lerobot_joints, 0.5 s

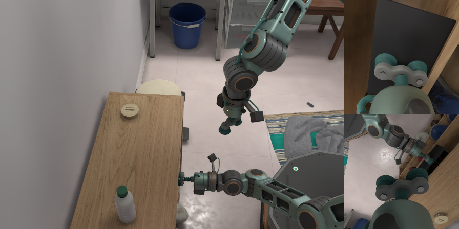R joints 130 -11 51 94 39 -36 53, 480 62 709, -1 1 -100, 57 82 0, 40. L joints 18 -2 125 51 -59 -2 -61, 624 94 425, 99 14 1, 1 0 -100, 40. Torso joints 398. Camera 513 673 1419, 14 -65 -75, -98 -21 0
{"right_j1.pos": 130.2, "right_j2.pos": -11.3, "right_j3.pos": 51.2, "right_j4.pos": 94.1, "right_j5.pos": 39.4, "right_j6.pos": -36.0, "right_j7.pos": 53.3, "right_grip.pos": 100, "left_j1.pos": 18.4, "left_j2.pos": -2.0, "left_j3.pos": 125.5, "left_j4.pos": 51.2, "left_j5.pos": -58.9, "left_j6.pos": -2.3, "left_j7.pos": -60.5, "left_grip.pos": 100, "t1.pos": 397.9}

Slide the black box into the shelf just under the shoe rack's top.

{"right_j1.pos": 130.2, "right_j2.pos": -11.3, "right_j3.pos": 51.2, "right_j4.pos": 94.1, "right_j5.pos": 39.4, "right_j6.pos": -36.0, "right_j7.pos": 53.3, "right_grip.pos": 100, "left_j1.pos": 18.1, "left_j2.pos": -1.9, "left_j3.pos": 125.2, "left_j4.pos": 51.7, "left_j5.pos": -59.3, "left_j6.pos": -2.4, "left_j7.pos": -60.7, "left_grip.pos": 100, "t1.pos": 397.9}
